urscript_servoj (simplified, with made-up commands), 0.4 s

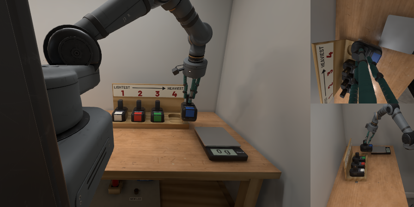R joints -3 59 44 81 11 50 -49, 571 -370 178, 38 -5 -93, -56 -81 -18, 32. Torso joints 873. Base. Camera -136 -176 363, 95 -2 -30, -2 -100 2
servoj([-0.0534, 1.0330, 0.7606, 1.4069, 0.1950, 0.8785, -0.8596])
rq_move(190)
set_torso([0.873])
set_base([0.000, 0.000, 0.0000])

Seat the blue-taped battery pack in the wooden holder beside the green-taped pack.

servoj([-0.0837, 0.9122, 0.8271, 1.3312, 0.1814, 0.8716, -0.8035])
rq_move(255)
